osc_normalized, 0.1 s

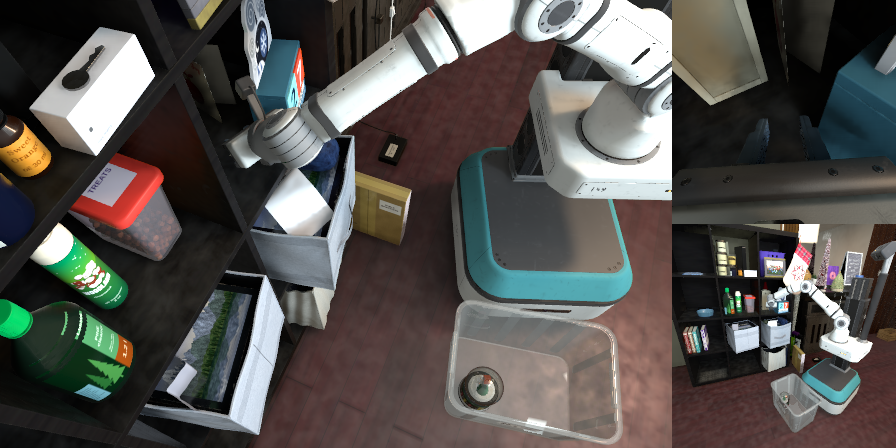R 181 -749 770, -52 -57 -63, -73 68 -2, 35. Camera 736 -510 1438, -49 -7 -87, -6 100 -5

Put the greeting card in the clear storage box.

[-0.012, 0.022, 0.000, 0.000, 0.000, 0.000, 0.37]
